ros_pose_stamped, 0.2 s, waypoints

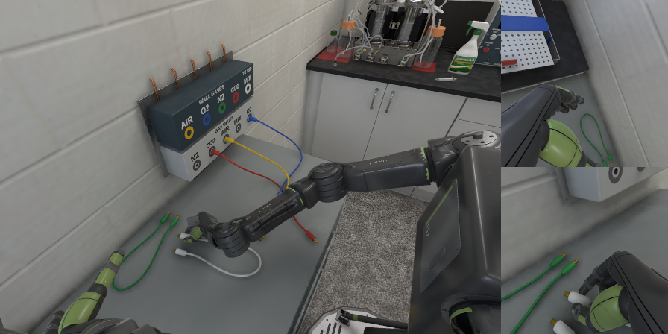R 655 95 33, 61 37 -70, 51 -86 -1, 4, tips 16 34 124, 16 61 125, 7 45 62, -10 43 56, -22 42 51. L 533 360 342, 69 -62 -37, -37 -74 56, 96, tips 15 12 123, 21 -106 124, 4 -106 125, -13 -107 122, -28 -104 102. Base. Camera 252 380 694, 38 -64 -66, -88 -48 -4
right_pose: {position: {x: 0.6548, y: 0.0953, z: 0.0326}, orientation: {x: -0.889, y: -0.241, z: -0.374, w: 0.105}}
right_gripper: {position: 0.0044}
right_thumb: {thumb_x: 0.0160, thumb_y: 0.0335, thumb_z: 0.1238}
right_index: {index_x: 0.0160, index_y: 0.0605, index_z: 0.1248}
right_middle: {middle_x: 0.0070, middle_y: 0.0454, middle_z: 0.0623}
right_ring: {ring_x: -0.0103, ring_y: 0.0431, ring_z: 0.0561}
right_little: {little_x: -0.0219, little_y: 0.0416, little_z: 0.0511}
left_pose: {position: {x: 0.5326, y: 0.3604, z: 0.3418}, orientation: {x: 0.826, y: -0.039, z: 0.433, w: 0.357}}
left_gripper: {position: 0.0960}
left_thumb: {thumb_x: 0.0150, thumb_y: 0.0120, thumb_z: 0.1231}
left_index: {index_x: 0.0211, index_y: -0.1057, index_z: 0.1242}
left_middle: {middle_x: 0.0040, middle_y: -0.1062, middle_z: 0.1253}
left_ring: {ring_x: -0.0126, ring_y: -0.1069, ring_z: 0.1215}
left_little: {little_x: -0.0281, little_y: -0.1044, little_z: 0.1022}
base: {forward: 0.0000, left: 0.0000, turn_left: 0.000}

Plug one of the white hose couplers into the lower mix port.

right_pose: {position: {x: 0.6551, y: 0.0947, z: 0.0451}, orientation: {x: -0.890, y: -0.241, z: -0.374, w: 0.105}}
right_gripper: {position: 0.0000}
right_thumb: {thumb_x: 0.0174, thumb_y: 0.0395, thumb_z: 0.1222}
right_index: {index_x: 0.0169, index_y: 0.0544, index_z: 0.1231}
right_middle: {middle_x: 0.0069, middle_y: 0.0454, middle_z: 0.0623}
right_ring: {ring_x: -0.0107, ring_y: 0.0426, ring_z: 0.0556}
right_little: {little_x: -0.0211, little_y: 0.0407, little_z: 0.0518}
left_pose: {position: {x: 0.5324, y: 0.3603, z: 0.3418}, orientation: {x: 0.827, y: -0.038, z: 0.433, w: 0.357}}
left_index: {index_x: 0.0211, index_y: -0.1056, index_z: 0.1243}
left_middle: {middle_x: 0.0039, middle_y: -0.1062, middle_z: 0.1253}
base: {forward: 0.0000, left: -0.0001, turn_left: 0.000}
